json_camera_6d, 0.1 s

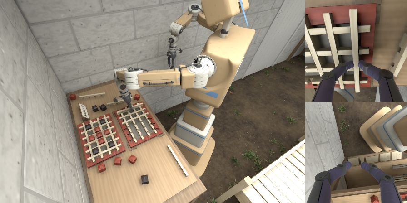R 148 -294 1292, -1 68 73, 28 70 -65, 20, tips 0 -19 146, 0 18 147. L -166 44 1141, 11 65 75, -46 -63 62, 6, tips 0 11 145, 0 -11 146. Base. Camera 1718, 1 -69 -73
{"right": {"position": [0.148, -0.294, 1.292], "rotation": [0.960, -0.198, 0.200, 0.281, 0.702, -0.655], "gripper": 0.020, "thumb": [0.000, -0.019, 0.146], "index": [0.000, 0.018, 0.147]}, "left": {"position": [-0.166, 0.044, 1.141], "rotation": [-0.878, 0.417, -0.233, -0.465, -0.633, 0.619], "gripper": 0.006, "thumb": [0.000, 0.011, 0.145], "index": [0.000, -0.011, 0.146]}, "base": [0.000, 0.000, 0.000]}

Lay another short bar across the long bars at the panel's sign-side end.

{"right": {"position": [0.148, -0.294, 1.292], "rotation": [0.960, -0.198, 0.200, 0.281, 0.702, -0.654], "gripper": 0.021, "thumb": [0.000, -0.019, 0.146], "index": [0.000, 0.019, 0.146]}, "left": {"position": [-0.166, 0.047, 1.145], "rotation": [-0.878, 0.417, -0.234, -0.465, -0.633, 0.619], "gripper": 0.000, "thumb": [0.000, -0.006, 0.137], "index": [0.000, 0.015, 0.132]}, "base": [0.000, 0.000, 0.000]}
